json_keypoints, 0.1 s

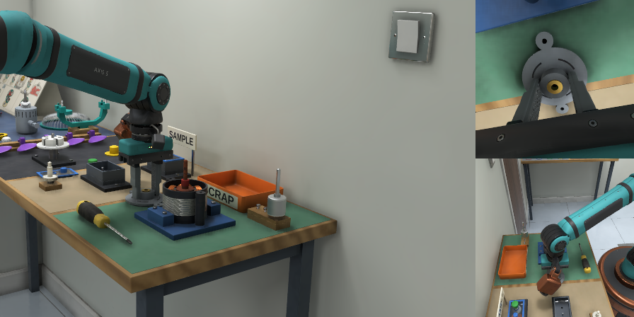R 717 42 23, 0 0 -100, -94 33 0, 38. Camera -278 -803 442, 83 51 -25, 53 -85 4
{"arm": {"points": [716.6, 42.0, 142.7, 743.7, 32.5, 22.7, 689.3, 51.4, 22.7]}}

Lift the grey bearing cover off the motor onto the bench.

{"arm": {"points": [715.9, 41.9, 142.5, 752.5, 29.0, 22.4, 678.9, 54.6, 22.5]}}
